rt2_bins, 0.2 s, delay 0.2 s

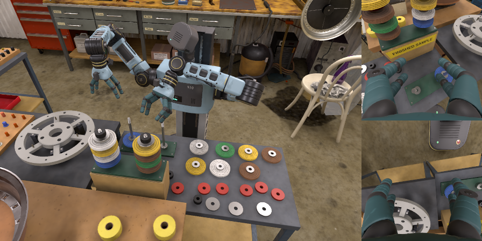R 329 -315 984, 0 0 -100, 0 100 0, 112, tips 19 -66 131, 19 66 131, -19 66 131, -19 -66 131. L 447 -37 1008, 73 -26 -64, -33 -94 0, 61, tips 19 39 131, 19 -38 131, -19 -38 131, -19 38 131. Base. Camera 1088 273 1610, -71 -21 -67, -29 96 1

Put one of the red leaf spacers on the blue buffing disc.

0 128 128 128 128 128 128 0 128 128 128 128 128 128 128 128 128 128 128 128 137 164 118 128 129 122 113 128 128 128 128 128 128 128 128 128 128 128 128 128 128 128
